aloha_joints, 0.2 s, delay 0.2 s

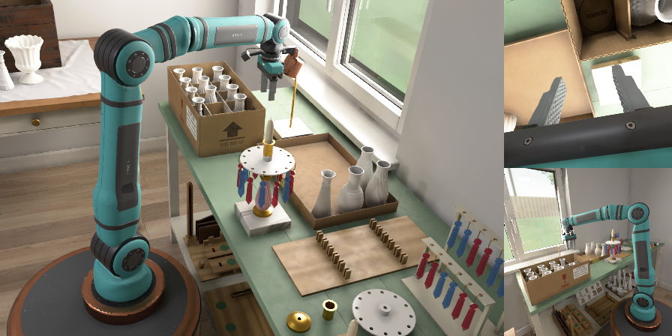R joints -13 2 96 0 82 24, 660 144 214, 0 1 -100, 18 98 1, 57. Base. Camera -269 -1169 962, 47 69 -55, 85 -53 6
[-0.233, 0.033, 1.679, 0.006, 1.428, 0.416, 0.52, 0.000, 0.000, 0.000]

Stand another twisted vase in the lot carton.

[-0.009, 0.072, 1.635, 0.000, 1.432, 0.193, 0.52, 0.000, 0.000, 0.000]
